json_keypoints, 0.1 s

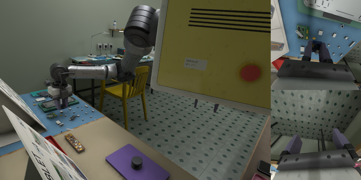R 448 -35 908, 0 0 -100, 0 -100 0, 94. L 45 625 906, -1 -1 -100, 95 -31 0, 23. Base. Camera -499 28 1310, 87 34 -37, 40 -91 9
{"right": {"points": [447.6, -34.9, 1028.0, 447.8, 22.0, 908.0, 447.8, -92.0, 908.0]}, "left": {"points": [45.8, 625.9, 1025.6, 65.8, 618.3, 905.6, 24.6, 631.9, 905.7]}, "base": [0.0, 0.0, 0.000]}

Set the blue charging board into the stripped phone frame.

{"right": {"points": [447.4, -34.9, 1028.0, 447.5, 22.0, 908.0, 447.5, -92.0, 908.0]}, "left": {"points": [86.3, 651.2, 1030.6, 105.0, 644.2, 910.6, 66.9, 657.1, 910.7]}, "base": [0.0, 0.1, 0.000]}
